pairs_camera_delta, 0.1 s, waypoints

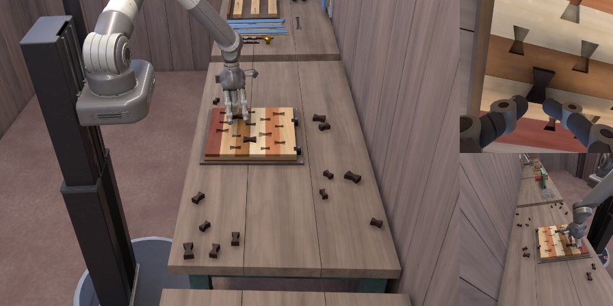R 16 -177 1911, 5 84 54, 13 53 -84, 17, tips 0 -22 175, 30 122 159, 0 18 177, -30 123 159. Base. Camera 1077, -4 -80 -60

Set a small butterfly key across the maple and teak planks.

position x=-12 y=-14 z=+21 rotation rx=-0.5 ry=-7.3 rz=-5.6 grip=+1 thumb thumb_x=+0 thumb_y=-1 thumb_z=+1 index index_x=+0 index_y=+3 index_z=-3 middle middle_x=+0 middle_y=+4 middle_z=+1 ring ring_x=+0 ring_y=+2 ring_z=-3 | base forward=+0 left=+0 turn_left=+0.0
